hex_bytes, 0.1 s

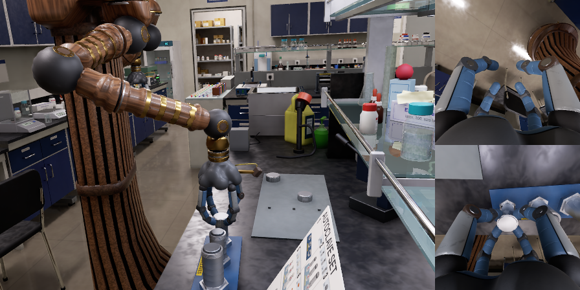R -11 498 971, 0 100 1, -82 1 -57, 39, tips 0 -29 178, 29 1 178, 0 30 178, -30 0 178. L -484 323 2150, 0 100 0, 92 0 -38, 60, tips 0 40 179, 39 0 178, 0 -39 178, -39 0 178. Base. Camera 606, -1 27 96, 100 4 0

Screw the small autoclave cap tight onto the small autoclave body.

8008008007EB8047D8DFE80078085A8B27F98998038B389A73D80989A800800800800800800B22800800800800800800800800800800800800800800800
